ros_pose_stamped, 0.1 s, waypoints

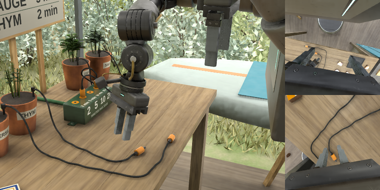R 478 -67 77, 14 17 -98, 77 -64 0, 31. L 243 63 360, 0 0 -100, 12 99 0, 110. Camera 203 788 562, 23 -89 -39, -97 -26 2
right_pose: {position: {x: 0.4782, y: -0.0669, z: 0.0773}, orientation: {x: -0.900, y: -0.422, z: -0.100, w: 0.046}}
right_gripper: {position: 0.0305}
left_pose: {position: {x: 0.2429, y: 0.0630, z: 0.3598}, orientation: {x: 0.061, y: 0.998, z: 0.001, w: 0.000}}
left_gripper: {position: 0.1100}

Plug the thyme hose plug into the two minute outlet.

right_pose: {position: {x: 0.4580, y: -0.0381, z: 0.0681}, orientation: {x: -0.816, y: -0.578, z: 0.019, w: -0.014}}
left_pose: {position: {x: 0.2434, y: 0.0633, z: 0.3602}, orientation: {x: 0.054, y: 0.999, z: -0.001, w: 0.000}}
